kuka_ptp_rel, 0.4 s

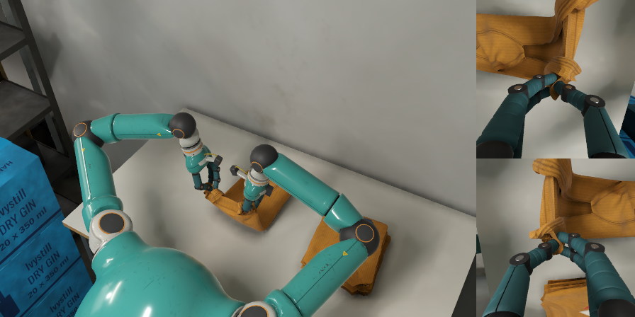R joints 122 44 -55 107 100 -94 85, 432 38 155, 4 25 -97, 99 13 7, 0, tips 0 -2 144, 12 9 148, -12 11 144. L joints 114 87 -54 125 -68 88 -104, 427 181 154, 10 -23 -97, -99 -13 -7, 0, tips 0 5 144, 12 -6 147, -12 -12 145. Torso joints 334. Camera -362 -589 1327, 55 46 -70, 60 -80 -5

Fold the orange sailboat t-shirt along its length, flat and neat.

R: PTP_REL {A1 -0.07, A2 -0.04, A3 -0.05, A4 -0.34, A5 -0.08, A6 0.00, A7 -0.34}
L: PTP_REL {A1 -0.08, A2 -0.20, A3 -0.08, A4 -0.36, A5 -0.15, A6 0.05, A7 -0.21}
